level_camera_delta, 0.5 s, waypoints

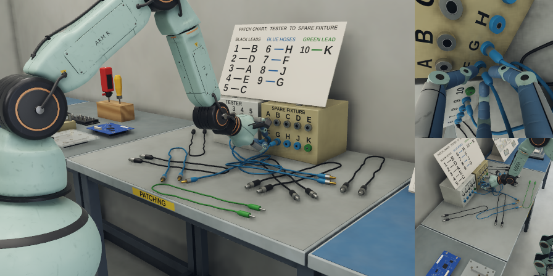R 149 359 1292, 59 46 66, -45 87 -21, 20, tips 0 -19 146, 15 8 146, -16 10 147. Base. Camera 415, -1 26 97, 100 4 0

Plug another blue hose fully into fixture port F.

R491502491492495510507t500499500i505506502m499500500 B500500500
